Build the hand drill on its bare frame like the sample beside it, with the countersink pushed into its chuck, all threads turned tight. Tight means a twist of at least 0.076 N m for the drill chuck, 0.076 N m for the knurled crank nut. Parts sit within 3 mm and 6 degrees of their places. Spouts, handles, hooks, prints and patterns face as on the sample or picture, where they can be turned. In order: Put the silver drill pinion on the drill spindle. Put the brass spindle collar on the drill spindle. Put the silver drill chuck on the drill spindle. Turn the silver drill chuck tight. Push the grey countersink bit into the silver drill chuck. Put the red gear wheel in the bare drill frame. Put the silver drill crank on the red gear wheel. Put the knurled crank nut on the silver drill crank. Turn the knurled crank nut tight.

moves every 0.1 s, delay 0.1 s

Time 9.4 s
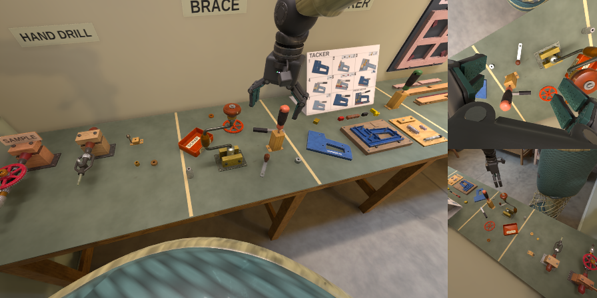C548 R536580362500600500412500547112e581464266

hold
R504505501500497500500
R510513502500492500500
R515520503500488500500
R518524504500485500460
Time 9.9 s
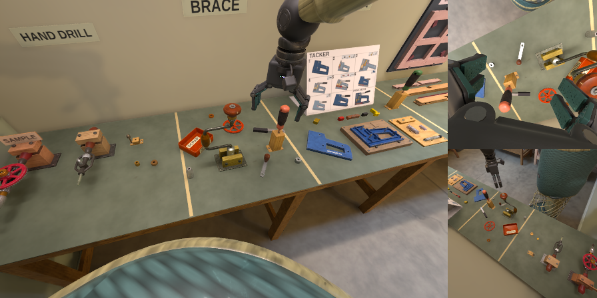C548 R539584362500600500408500539112e584466268

R519525504500483500460
R519525504500482500461
R519524505500482500500e526519512
R519525505500482500500e526520512
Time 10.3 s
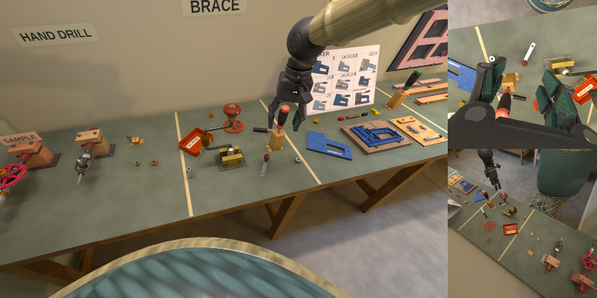C548 R548595364500600500401500514063e593472273

R519526504500483500500e523519511
R519526504500483500500e522519510
R520526504501482500500e522520510
R521527504501482499500e522520509
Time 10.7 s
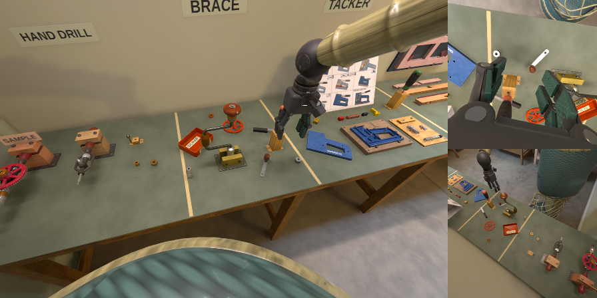C548 R556606366499600500401499487063e604481278

R520526504500483499500
R519526505500483500500
R519525505500483500500
R520525504500483500500
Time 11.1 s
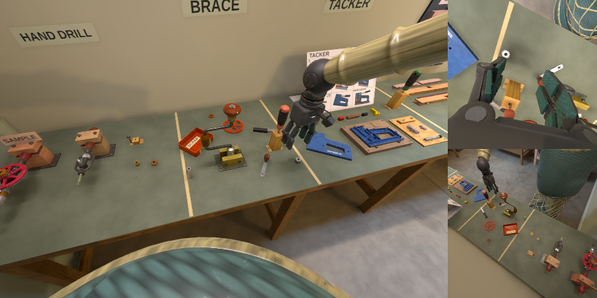C548 R565618368500600500408500461063e614491282

R519524504500483500500
R518524504500483500500e519522505
R515522503501484500500e517521505
R511521502501487500500e512517505
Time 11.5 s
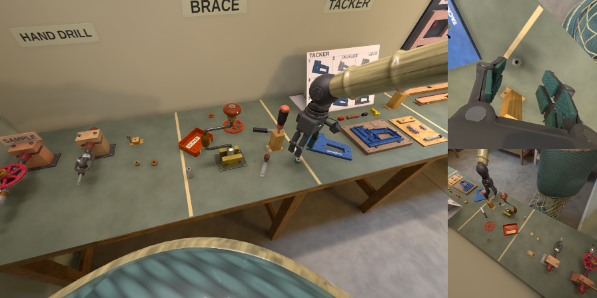C548 R574629370500600499421499438063e622501285

R506518501500491500500e506513506
R502515501500495499500e502509506
R500509500
hold
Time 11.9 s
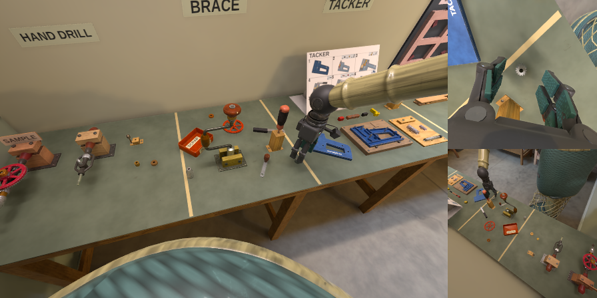C548 R576637371500600500429500429063e626507288

R500500500
hold
R499500500500500500478
R499506501
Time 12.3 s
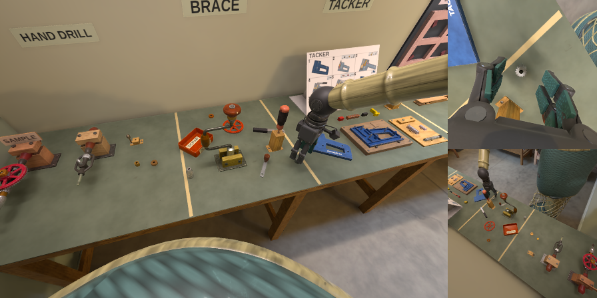C548 R576637371500600500429500429063e626508288

R500516502
R501523502
R500524501
R500516500
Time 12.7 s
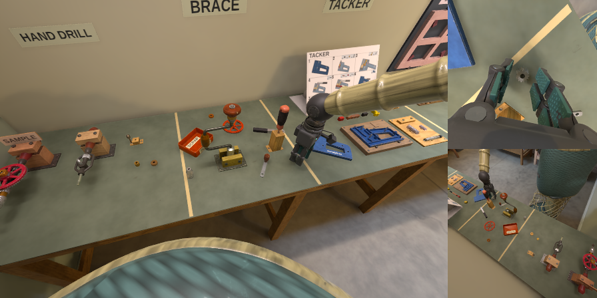C548 R576644371500600500429500429041e625510291

R500506500
hold
R499499500500500501460
R499499500500500501460
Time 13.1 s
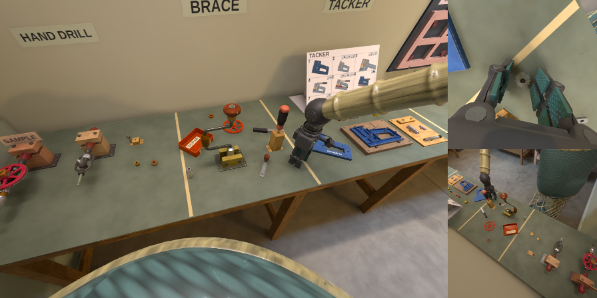C548 R576647371500600500429500429041e624512293

R500500500500500500460
hold
hold
hold
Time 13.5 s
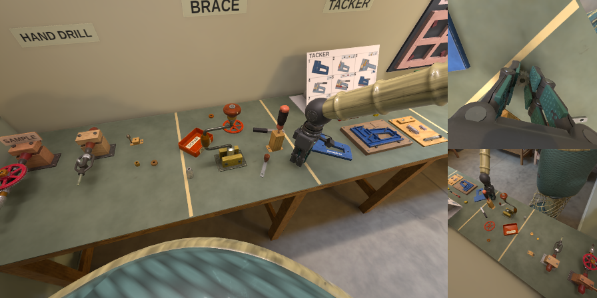C548 R576647372500600500429500429019e625513293

R500494499e503499496
R499488497500498500500e504495492
R495485488500494500500e504490489
R490484478500491500500e504486486
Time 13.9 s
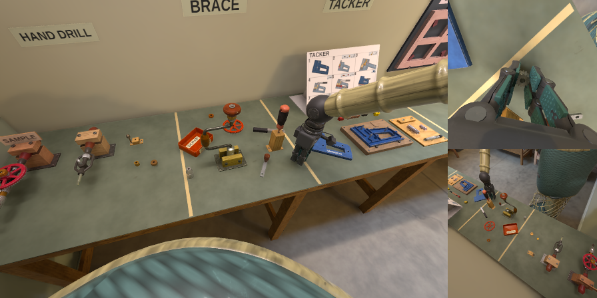C548 R576644370500600500431500428019e625511291

R486482469500488500500e505483482
R483481462500485500500e506482479
R483480461500484500500e506482477
R485480464499485500500e505485479
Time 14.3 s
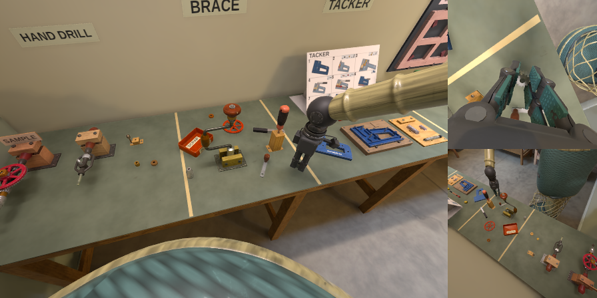C548 R569636356500600501447501415019e627504283

R487483470499487500500e505488482
R489487476499489500500e504491486
R492491482499493500500e503494490
R495493487499496500500
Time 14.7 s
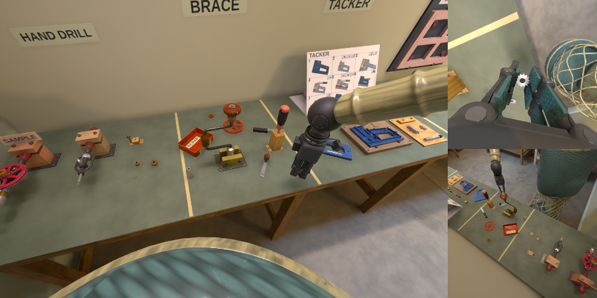C548 R564629343500600501463501407019e629498275

R497496494
R498499498500499500500
hold
hold
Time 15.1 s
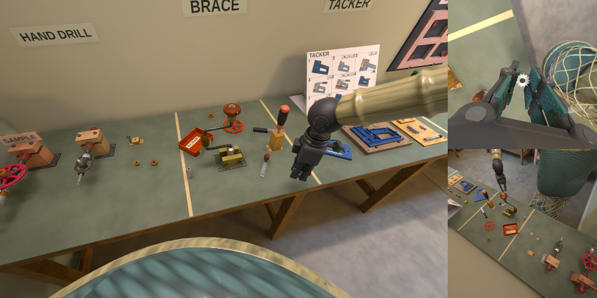C548 R563628341500600500466500406019e629496273

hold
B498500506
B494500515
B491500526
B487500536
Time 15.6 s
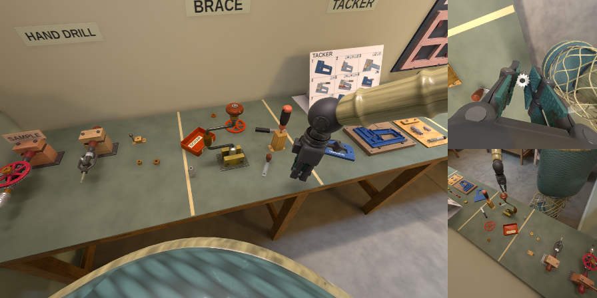C548 R563628341500600500466500406019e629496273

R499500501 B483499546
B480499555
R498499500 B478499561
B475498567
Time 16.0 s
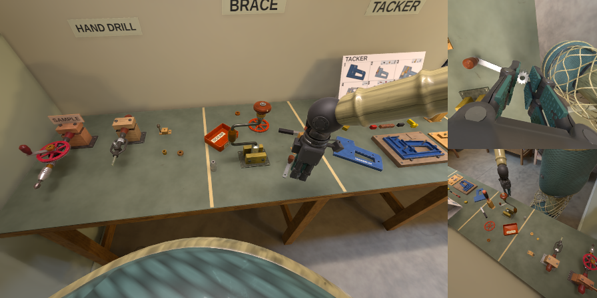C548 R563628341500600500466500406001e629496273

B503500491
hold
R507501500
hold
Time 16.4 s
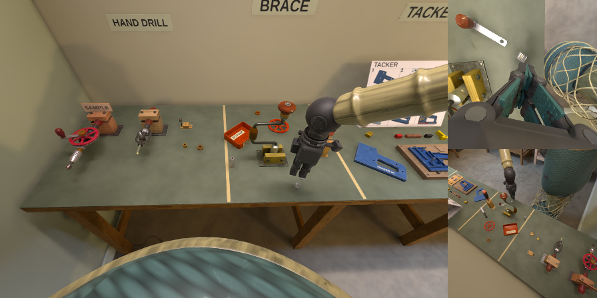C548 R563627341502600500466501406000e631496274

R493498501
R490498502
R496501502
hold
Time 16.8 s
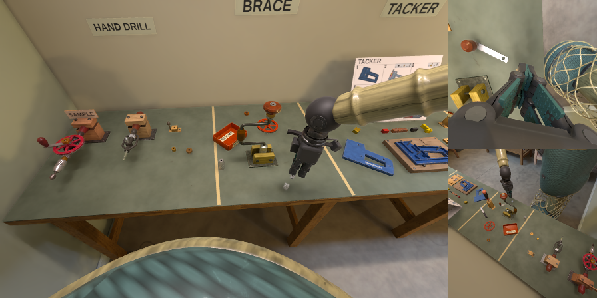C548 R562628342501600500466500406000e629496275

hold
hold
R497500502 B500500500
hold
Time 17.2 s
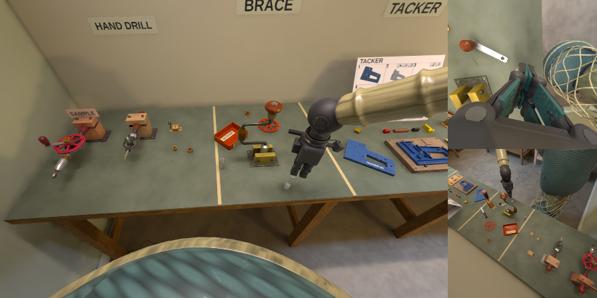C548 R563628341500600500466500406000e629496274

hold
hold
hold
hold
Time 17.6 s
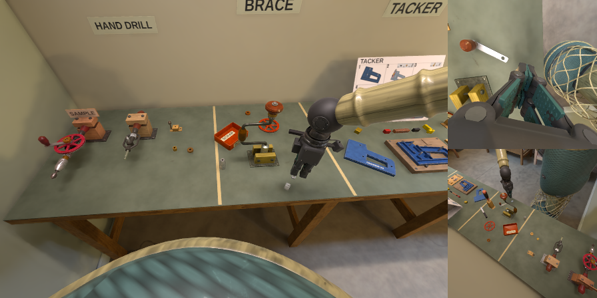C548 R563628341500600500466500406000e629496274

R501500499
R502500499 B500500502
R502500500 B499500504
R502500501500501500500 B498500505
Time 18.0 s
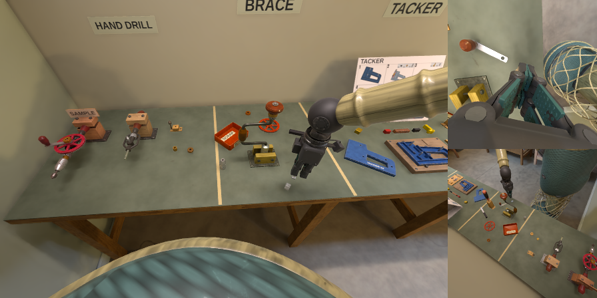C548 R563628341500600500466500406000e630496273

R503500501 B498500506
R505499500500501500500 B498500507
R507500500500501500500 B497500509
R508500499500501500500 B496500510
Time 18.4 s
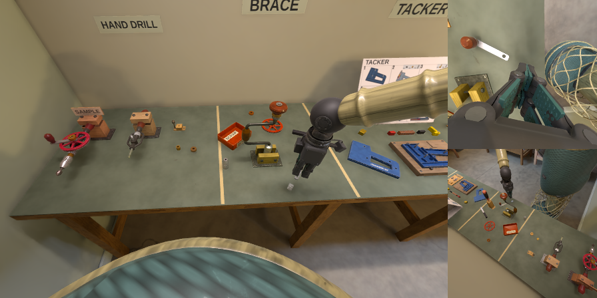C548 R565628341500600500465500406000e630497272

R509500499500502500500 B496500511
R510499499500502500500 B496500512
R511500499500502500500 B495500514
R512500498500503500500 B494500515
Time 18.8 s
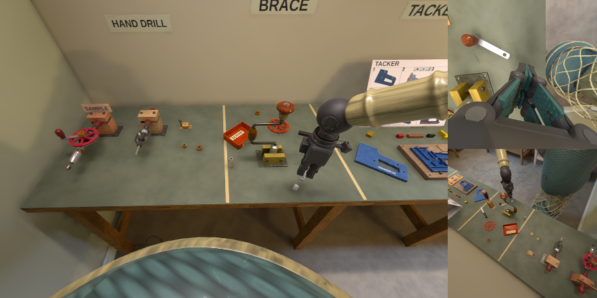C548 R569628341500600500462500407000e633497270

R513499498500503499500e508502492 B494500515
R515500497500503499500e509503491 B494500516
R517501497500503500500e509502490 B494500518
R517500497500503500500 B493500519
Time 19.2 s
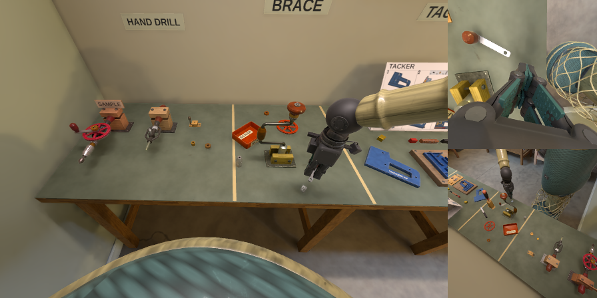C548 R575628340501600500458501409000e636497266

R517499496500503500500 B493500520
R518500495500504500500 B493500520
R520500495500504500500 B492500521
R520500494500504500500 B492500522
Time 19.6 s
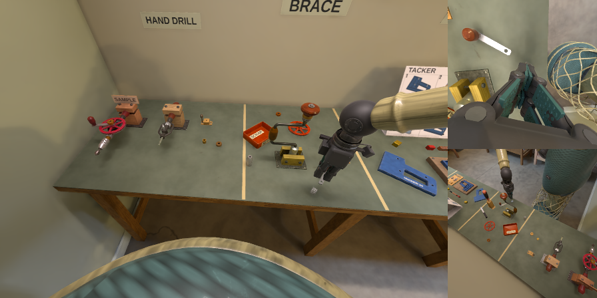C548 R583628338500600500454500411000e640498261

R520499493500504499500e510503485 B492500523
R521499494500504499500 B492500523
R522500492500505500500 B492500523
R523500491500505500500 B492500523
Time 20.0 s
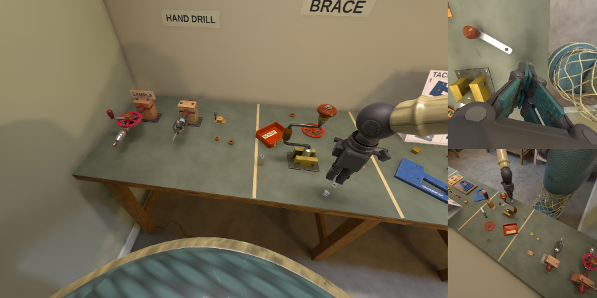C548 R592628335500600501448501414000e644499254

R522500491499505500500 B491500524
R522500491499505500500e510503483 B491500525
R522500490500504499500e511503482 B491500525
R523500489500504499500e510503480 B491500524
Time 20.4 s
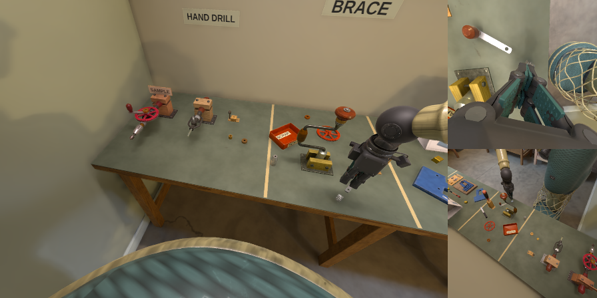C548 R603628331500600500442500419000e649500246

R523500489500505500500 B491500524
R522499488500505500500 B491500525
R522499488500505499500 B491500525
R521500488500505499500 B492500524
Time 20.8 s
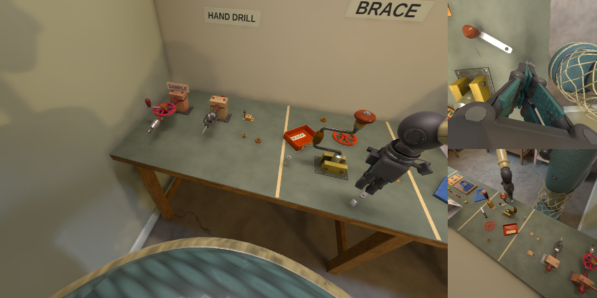C548 R613628326500600500436500423000e653501236

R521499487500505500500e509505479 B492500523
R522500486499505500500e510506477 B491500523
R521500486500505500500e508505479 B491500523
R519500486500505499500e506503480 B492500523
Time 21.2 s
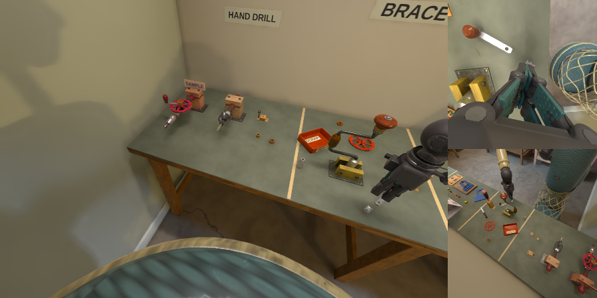C548 R622628320500600500430500428000e657503227

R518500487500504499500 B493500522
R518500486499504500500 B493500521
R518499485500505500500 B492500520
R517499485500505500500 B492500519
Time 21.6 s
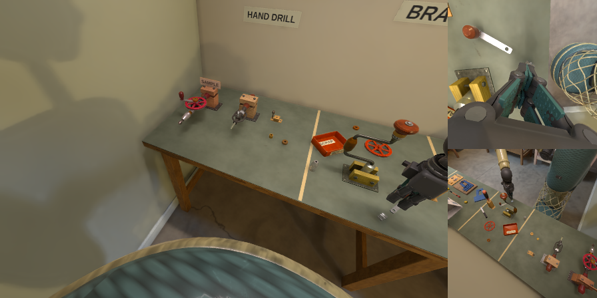C548 R631628314500600500426500433000e659505217

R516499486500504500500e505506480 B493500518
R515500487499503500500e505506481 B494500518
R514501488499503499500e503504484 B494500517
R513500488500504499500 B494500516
